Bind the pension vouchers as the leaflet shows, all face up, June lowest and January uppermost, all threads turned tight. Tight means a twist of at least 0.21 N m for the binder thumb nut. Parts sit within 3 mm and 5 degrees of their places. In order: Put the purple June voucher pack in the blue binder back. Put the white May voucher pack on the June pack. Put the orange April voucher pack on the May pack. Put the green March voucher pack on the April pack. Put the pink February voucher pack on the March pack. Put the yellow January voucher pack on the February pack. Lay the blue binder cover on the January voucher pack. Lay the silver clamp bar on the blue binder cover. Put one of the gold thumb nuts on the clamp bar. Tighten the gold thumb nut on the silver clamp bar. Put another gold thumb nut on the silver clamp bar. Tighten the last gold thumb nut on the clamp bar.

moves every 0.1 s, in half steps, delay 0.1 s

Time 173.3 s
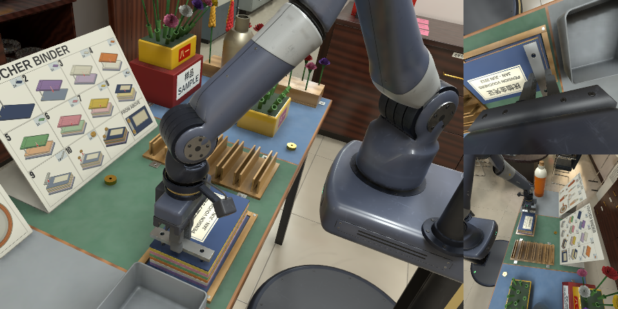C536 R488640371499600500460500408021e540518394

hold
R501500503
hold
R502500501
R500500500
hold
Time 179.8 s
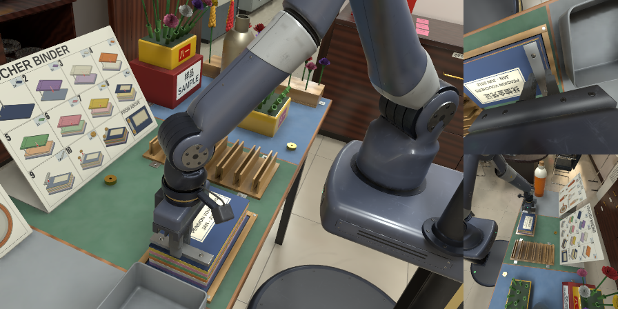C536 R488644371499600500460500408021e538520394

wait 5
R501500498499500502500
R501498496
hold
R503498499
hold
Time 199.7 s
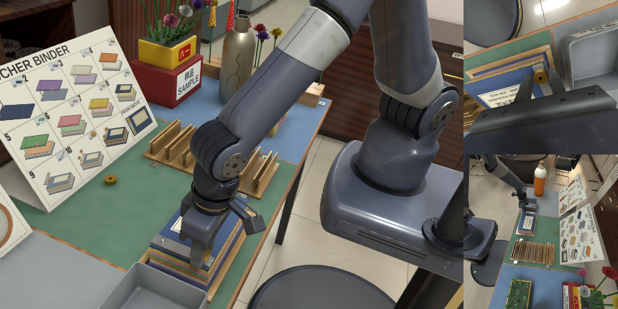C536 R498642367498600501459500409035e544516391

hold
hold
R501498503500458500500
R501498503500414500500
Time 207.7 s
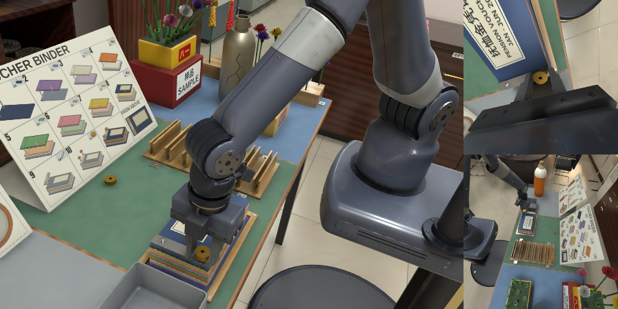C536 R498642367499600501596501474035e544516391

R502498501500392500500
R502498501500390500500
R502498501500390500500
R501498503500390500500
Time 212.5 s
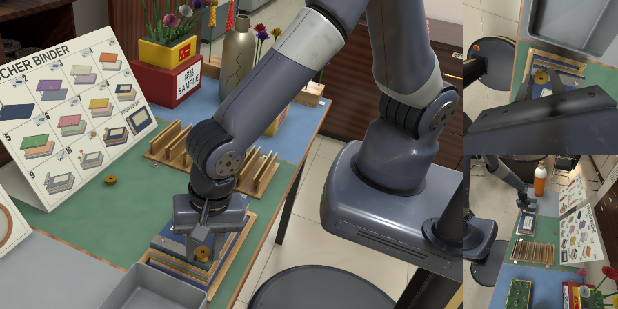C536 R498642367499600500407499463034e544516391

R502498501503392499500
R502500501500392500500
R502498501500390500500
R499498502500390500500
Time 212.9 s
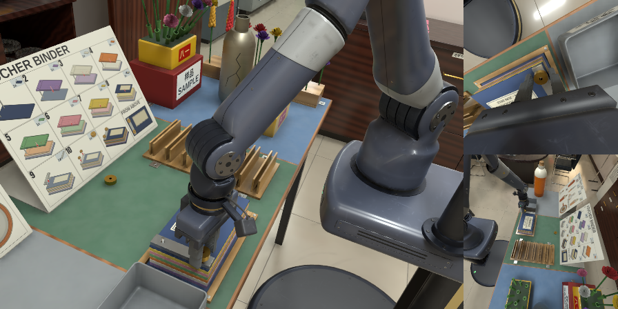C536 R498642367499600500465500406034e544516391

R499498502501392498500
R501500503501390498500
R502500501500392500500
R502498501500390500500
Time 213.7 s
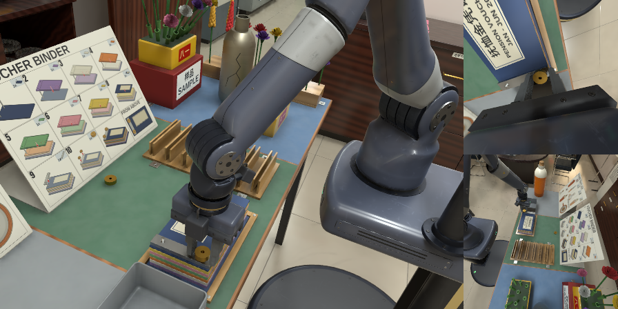C536 R498642367499600500597501474034e544516391

R501498503501390498500
R502500501500390500500
R502500501500392500500
R502498501500392500500
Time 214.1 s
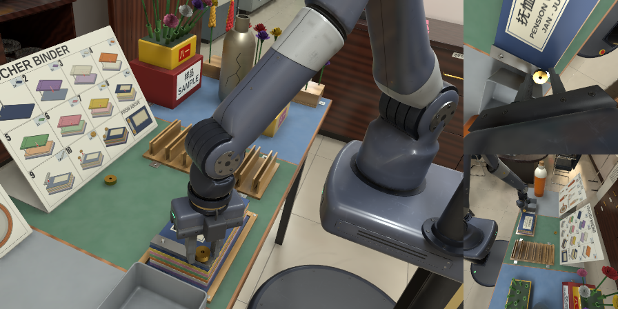C536 R498642367499600500584501555034e544516391

R500498500500392500500
R499498502502392501500
R501498503502392501500
R502498501500390500500
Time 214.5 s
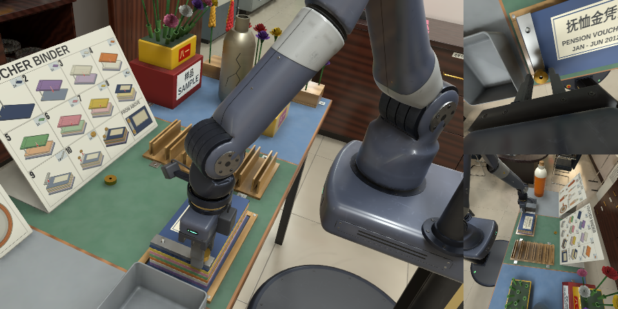C536 R498642367499600501516499599034e544516391

R502498501500398500500
R501498503500436500500
hold
hold
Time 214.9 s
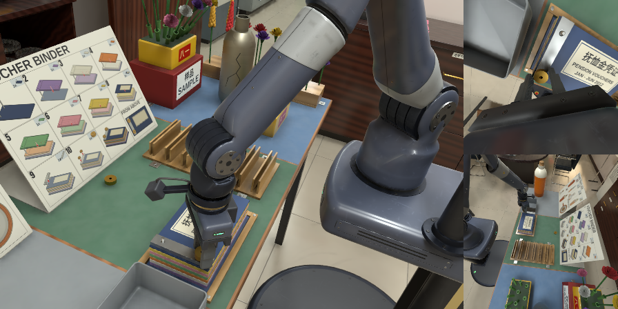C536 R498642367499600500467499595034e544516391

R502500501500500500500
hold
R500498500500508500466
R500498500500544500500
R502500501500582500500
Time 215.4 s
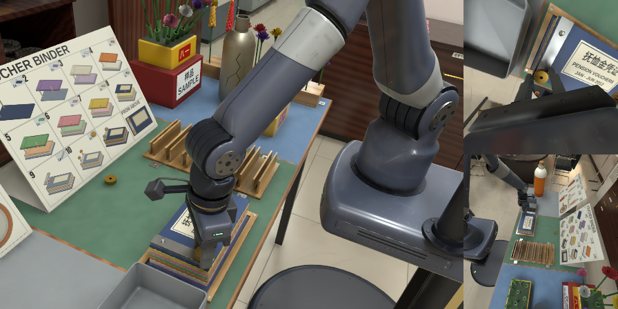C536 R498642367499600501481499598028e544516391

R502500501499598502500
R502500501499602502500
R502500501497604501500
R503500499497604501500
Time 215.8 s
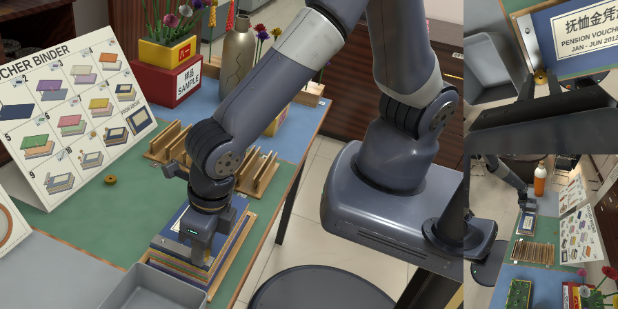C536 R498642367499600501554500584027e544516391

R503500499497602501500
R503500499497602501500
R503500499497604501500
R503500499499602502500
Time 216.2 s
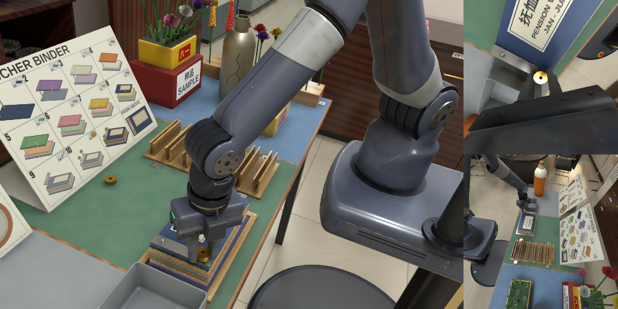C536 R498642367499600501598501521027e544516391

R503500499499602502500
R503500499499602502500
R503500499499602502500
R503500499499600502500
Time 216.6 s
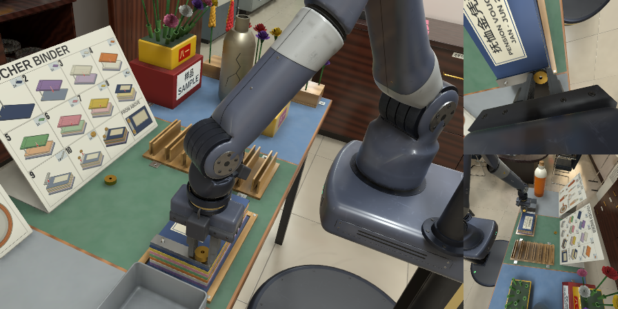C536 R498642367499600501584501446027e544516391

R502500501499602504500
R502500501499602504500
R502500501499602502500
R503500499498602499500
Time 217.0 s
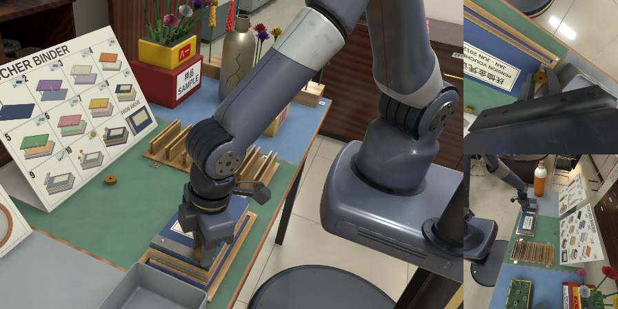C536 R498642367499600501522501402027e544516391

R503500499497602501500
R502500501497602501500
R502500501497602501500
R502500501497602501500
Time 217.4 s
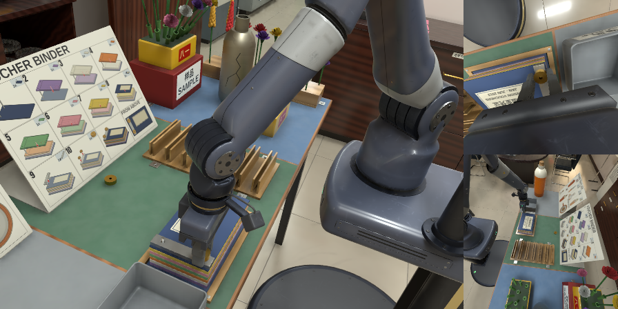C536 R498642367499600501447500415027e544516391

R502500501499600502500
R502500501499602502500
R502500501497602501500
R502500501497602501500
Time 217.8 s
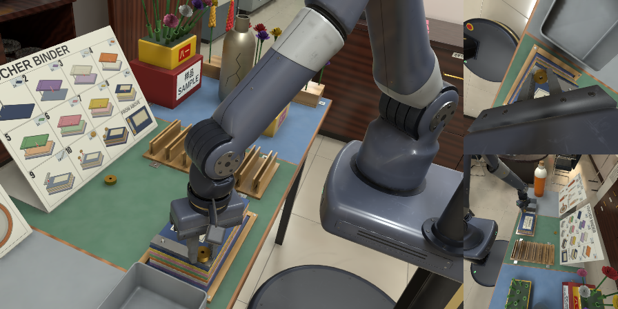C536 R498642367499600500403499477027e544516391

R502500501499602502500
R502500501499602502500
R502500501499602502500
R502500501499588502510
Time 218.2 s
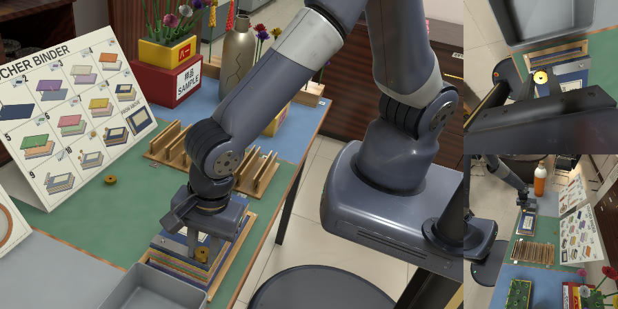C536 R498642367499600500415499552027e544516391

R502500501500512500508
R502498501502432501500
R502498501502398501500
R502498501500390500500
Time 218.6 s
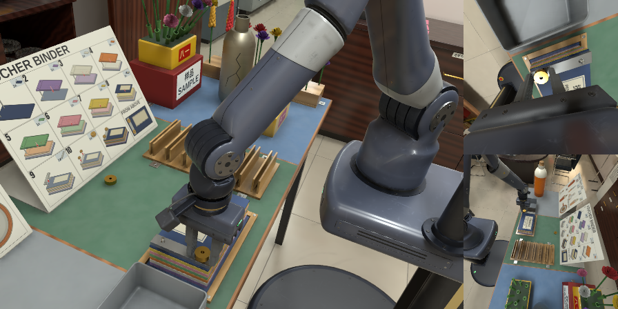C536 R498643367499600501403499526035e544516391

R499500502500390500500
R499498502500390500500
R502498501501390498500
R502498501501390498500
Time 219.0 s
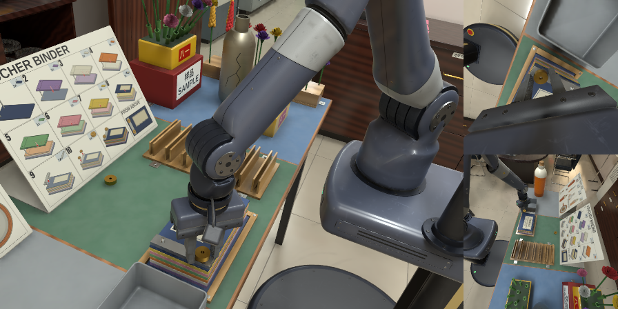C536 R498642367499600500416499445035e544516391

R502500501500390500500
R501500503500392500500
R501498503500392500500
R502498501501390498500
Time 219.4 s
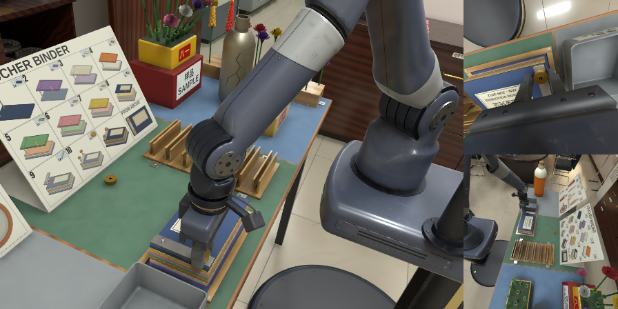C536 R498643367499600500484500401035e544516391

R502498501503390499500
R500500500502392501500
R502500501500390500500
R502498501501392498500
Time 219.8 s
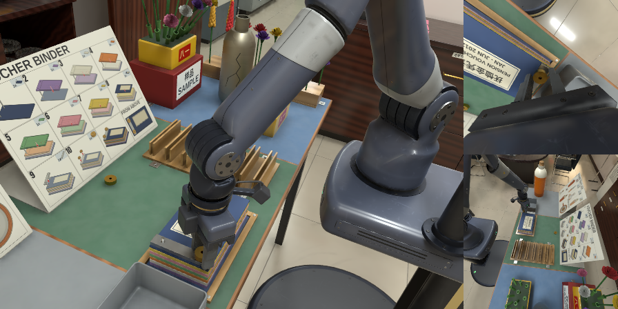C536 R498643367499600500563501422035e544516391

R501498503500390500500
R501500503500390500500
R501500503500392500500
R500498500500392500500
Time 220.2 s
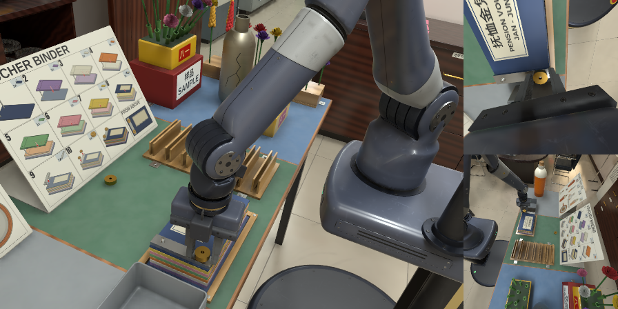C536 R498643367499600500600501494035e544516391

R502498501503390499500
R502498501502390501500
R502500501500390500500
R501498503501392498500
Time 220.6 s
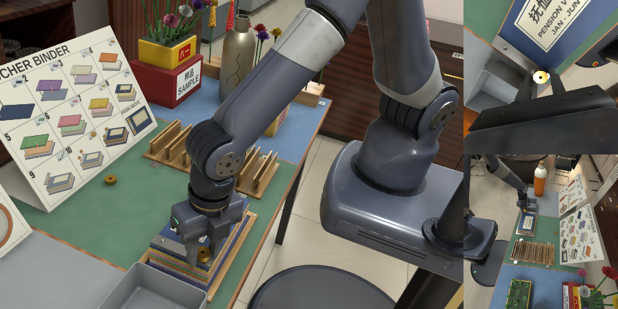C536 R498643367499600500571501570035e544516391

R501498503500392500500
R502500501500390500500
R502500501500390500500
R500498500500400500500
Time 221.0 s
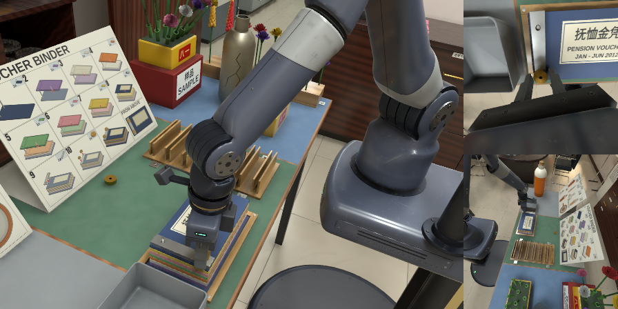C536 R498643367499600500495500600035e544516391

R501498503500440500500
R502498501500480500500
R502498501500496500500
hold
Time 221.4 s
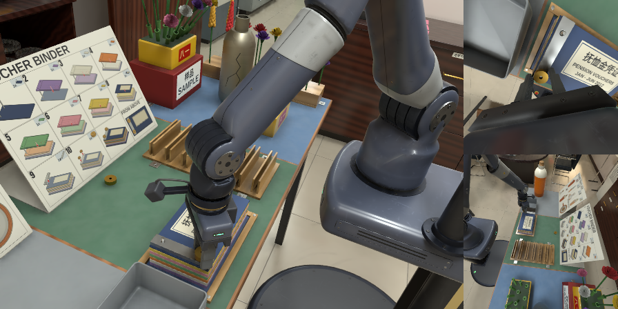C536 R498643367499600500468499595035e544516391

hold
R499500502500544500466
R499500502499588502500
R502500501499602502500
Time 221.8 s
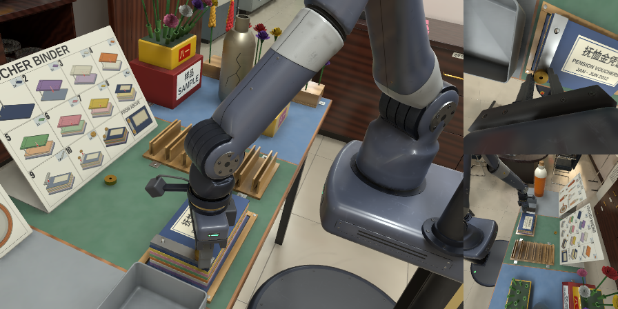C536 R498643367499600500500500600028e544516391

R503500499500600500500
R503500499498602499500
R503500499497602501500
R503500499499602502500
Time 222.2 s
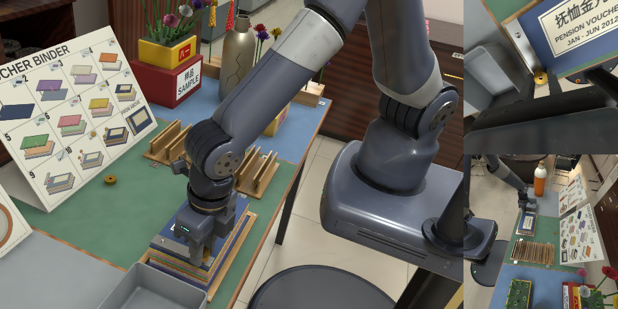C536 R498643367499600501570500571027e544516391

R503498499499602502500
R503498499497602501500
R503500499497602501500
R503500499497602501500
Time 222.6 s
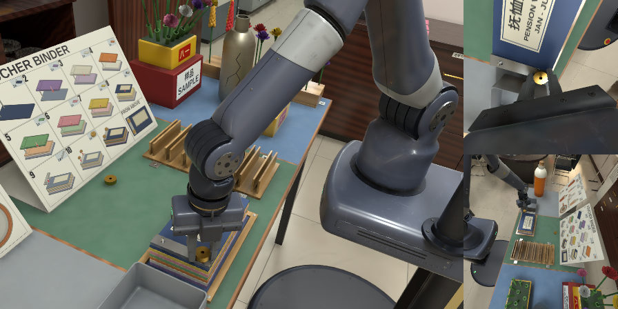C536 R498643367499600501600501501027e544516391

R503500499499602502500
R503498499499604502500
R503498499499602502500
R503498499499602504500
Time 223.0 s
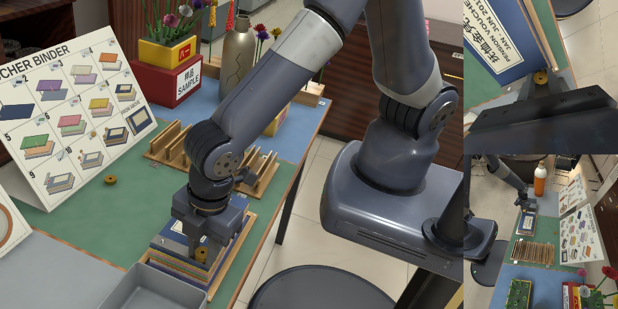C536 R498643367500600501572501430027e544516391

R503498499499602504500
R502498501499602502500
R502498501499600502500
R502498501499600502500
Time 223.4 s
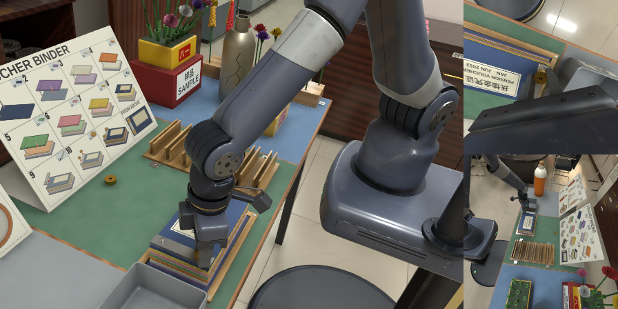C536 R498643367499600501502501400027e544516391

R502498501499602502500
R502498501497602501500
R502498501497602501500
R502498501497602501500
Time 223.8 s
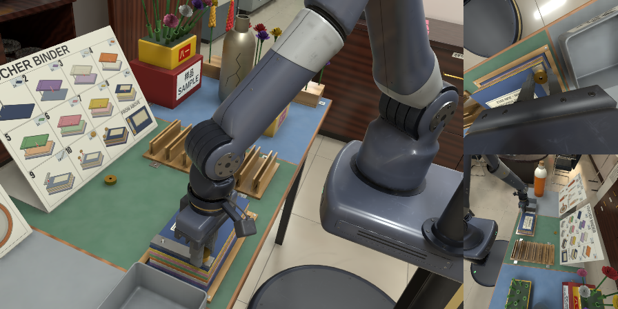C536 R498643367499600501431500428027e544516391

R502498501499602502500
R502498501499602502500
R502500501499602502500
R502498501499600502500
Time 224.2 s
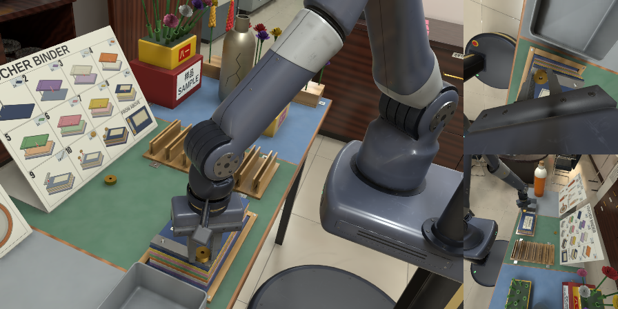C536 R498643367499600501400500498027e543516391

R502498501499602504500
R502498501499602504500
R502498501499586502510
R502498501499512502508
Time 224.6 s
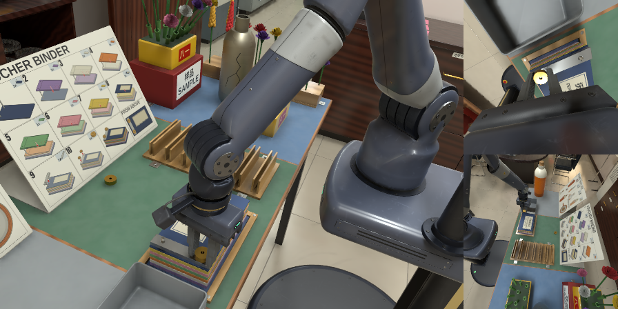C536 R498643367499600500424499565029e543516391

R502498501500434500500
R502500501500398500500
R502500501500390500500
R502498501500390500500
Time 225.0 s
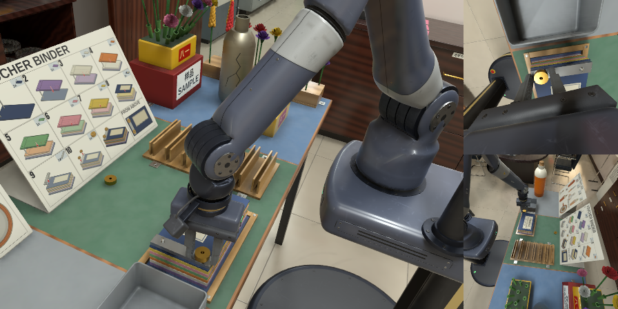C536 R498643367499600500400499505035e544516391

R501498503500392500500
R501498503500390500500
R500498500502392501500
R500498500502390501500
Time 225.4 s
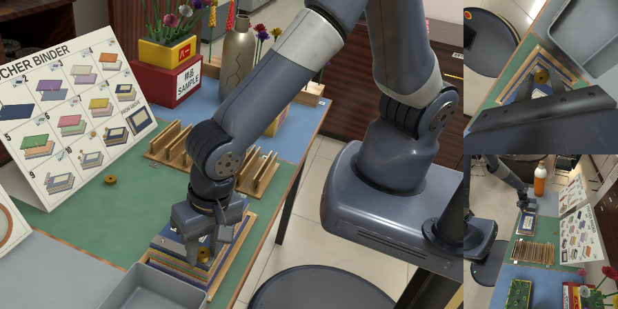C536 R498643367498600500429499430035e544516391

R502500501501390498500
R501500503501392498500
R501498503500392500500
R502498501500392500500
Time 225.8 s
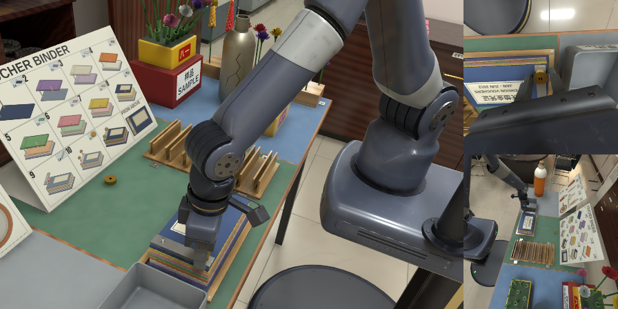C536 R498643367499600500504500400035e544516391

R502498501501390498500
R502498501503390499500
R501500503502390501500
R502500501500392500500
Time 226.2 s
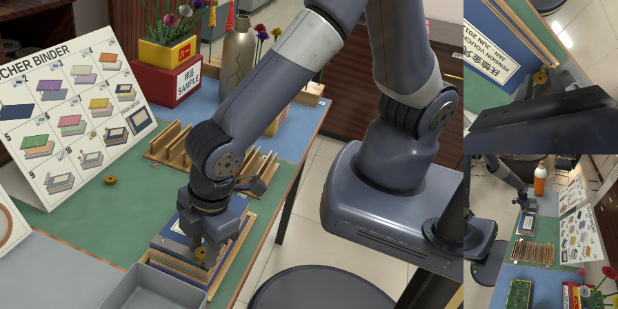C536 R498643367499600501577501437035e544516391

R502498501500392500500
R501498503500390500500
R501498503501390498500
R500498500503392499500
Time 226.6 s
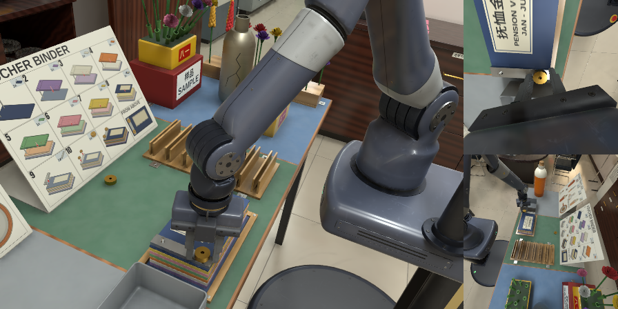C536 R498643367499600500599501515035e544516391

R500500500500392500500
R502500501500392500500
R501498503500390500500
R502498501500392500500
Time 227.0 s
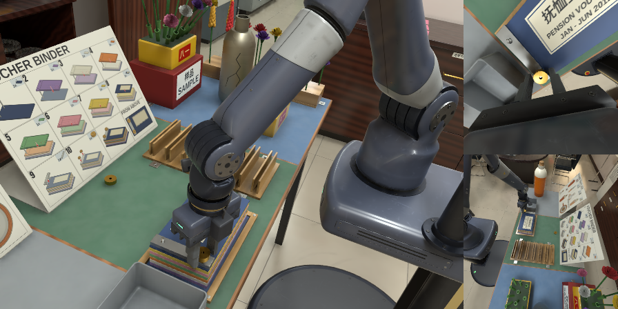C536 R498643367499600500555500583035e544516391

R502498501500392500500
R502498501502392501500
R501498503502400501500
R501500503500436500500
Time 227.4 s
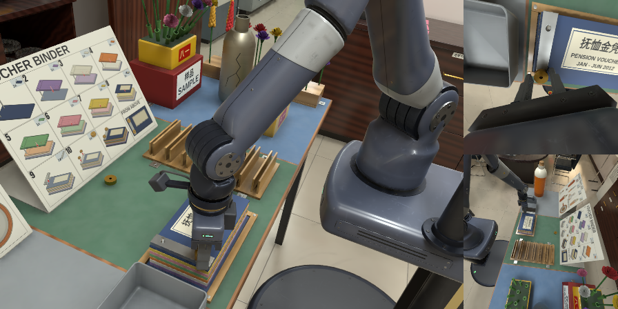C536 R498643367498600501478499598035e544516391

R502500501500478500500
R502498501
hold
hold
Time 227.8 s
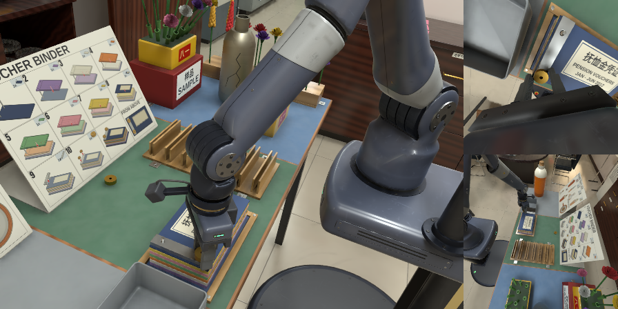C536 R498643367498600501469499595035e544516391

hold
R502500501498544499465
R502500501498586499500
R499498502500598500500
R500498500499600502500
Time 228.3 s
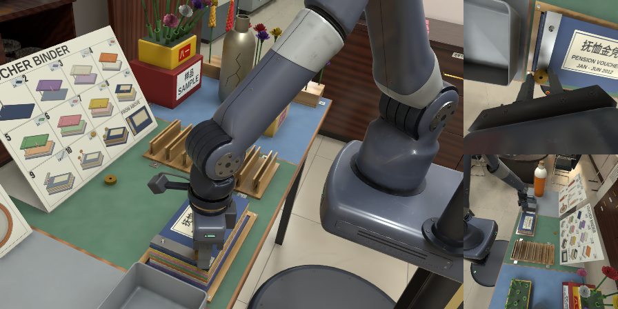C536 R498643367499600500510500599027e544516391

R500498500499600502500
R500498500499600502500
R502498501499600502500
R502498501499600502500
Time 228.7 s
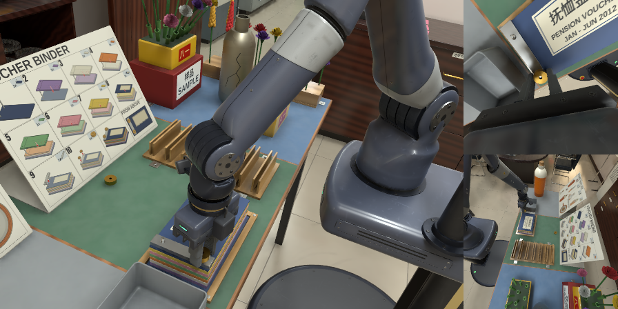C536 R498643367499600501576500565027e544516391

R501498503497602501500
R501498503497602501500
R501498503499602502500
R501498503499600502500
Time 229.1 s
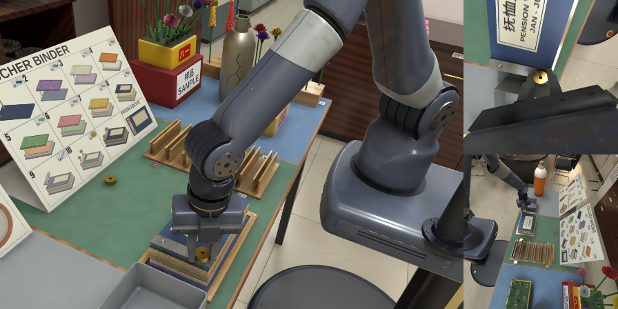C536 R498643367499600500600501493027e543516391

R504498501499600502500
R504498501499600502500
R504498501500602500500
R504498501500602500500
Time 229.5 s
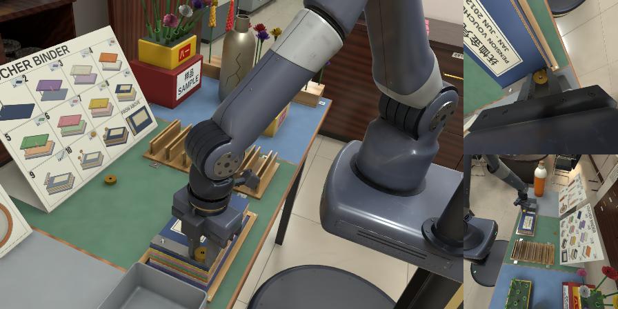C536 R498643367499600500567501426027e544516391

R504498501500600500500
R504498501500594500500
R504498501500566500500
R504498500500536500500
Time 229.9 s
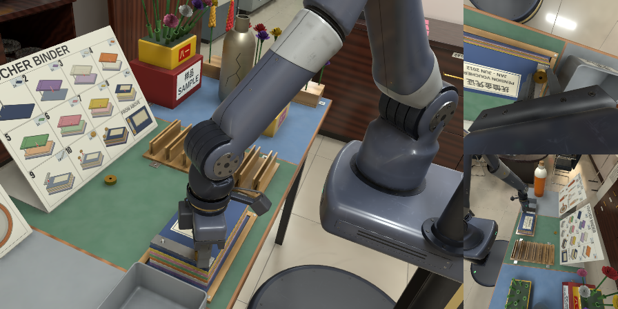C536 R498643367499600500502500400027e543516391

R504498500500520500500
R504498500500516500500
R504498500500518500500
R504498500500518500500
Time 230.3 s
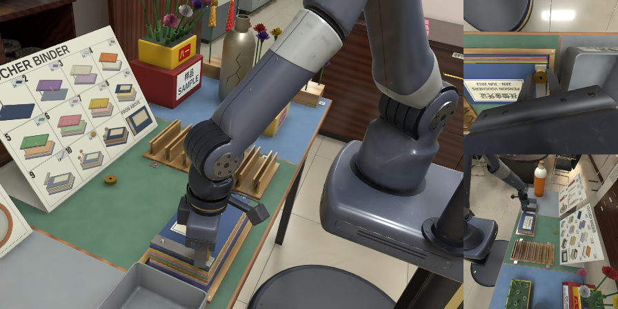C536 R498643367499600501485500401027e543516391

R504498500500516500500
R504498500500516500500
R504498500500518500500
R504498500500518500500
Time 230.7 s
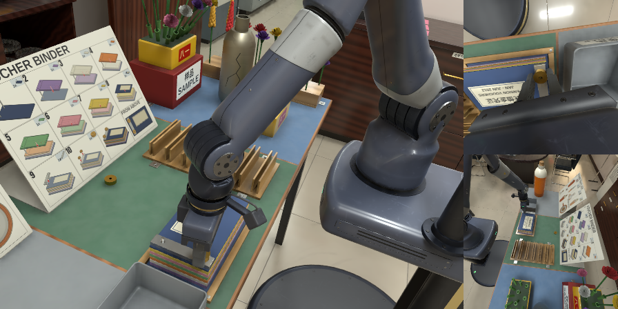C536 R498643367499600501472500404027e543517391

R504498500500518500500
R504498500499520502500
R504498500499532502500
R504498500498542499500
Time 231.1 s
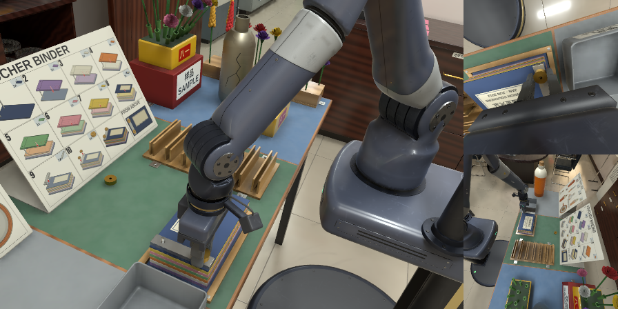C536 R498643367498600501457500409027e544516391

R504498500498534499500
R504498500500524500500
R504498500500520500500
R504498500500518500500
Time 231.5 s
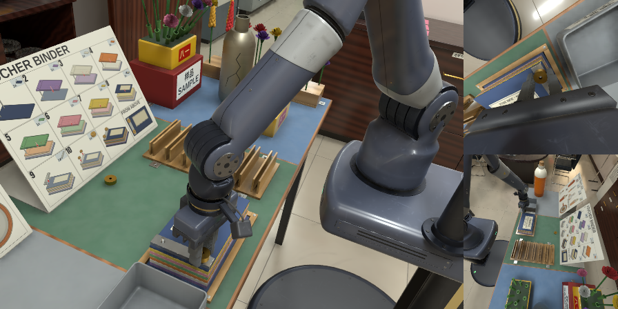C536 R498643367499600501437500422027e543516391

R504498500498516499500
R503498499498516499500
R503498499499518502500
R503498499499518502500
